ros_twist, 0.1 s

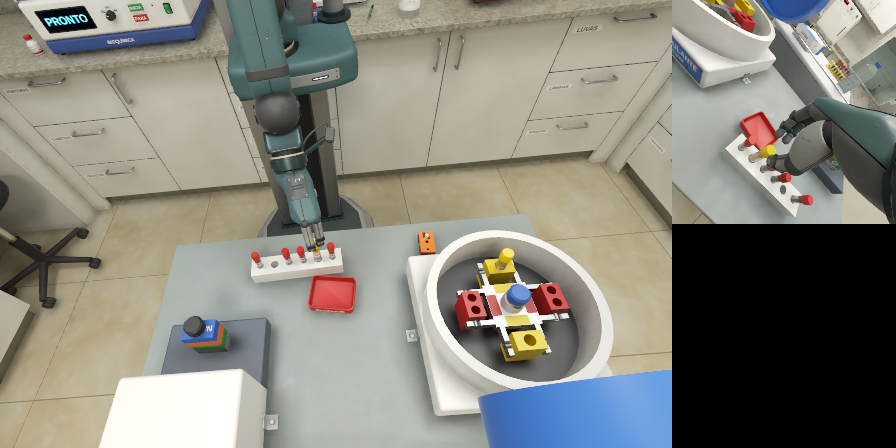R 510 31 131, 1 -2 -100, 100 7 0, 29, tips 15 25 125, 24 69 125, 7 68 126. Base. Camera 900 64 669, -60 2 -80, 15 99 -8

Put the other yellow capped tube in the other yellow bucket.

twist: {linear: {x: 0.009, y: -0.009, z: -0.061}, angular: {x: 0.00, y: 0.00, z: 0.00}}
gripper: {position: 0.029}
thumb: {thumb_x: 0.000, thumb_y: 0.000, thumb_z: 0.000}
index: {index_x: 0.000, index_y: 0.000, index_z: 0.000}
middle: {middle_x: 0.000, middle_y: 0.000, middle_z: 0.000}
cmd_vel: {linear: {x: 0.000, y: 0.000}, angular: {z: 0.00}}
